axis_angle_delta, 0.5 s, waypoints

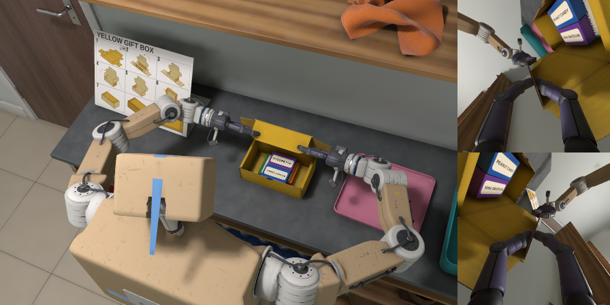R 501 -135 174, 12 98 -14, -61 19 77, 0, tips 0 -9 146, 0 6 146. L 507 20 174, 5 -99 -14, 62 14 -77, 0, tips 0 8 146, 0 -6 146. Base. Camera -284 -388 1397, 47 31 -83, 40 -91 -11

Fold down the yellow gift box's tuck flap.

right position: -0.7 -4.1 0.3; rotation: -0.42 -0.91 0.04 0.4; gripper: 0.2; thumb: 0.0 -0.4 0.0; index: 0.0 0.3 0.0
left position: -0.3 4.2 0.2; rotation: 0.72 -0.69 -0.08 0.3; gripper: 0.2; thumb: 0.0 0.4 0.0; index: 0.0 -0.4 0.0
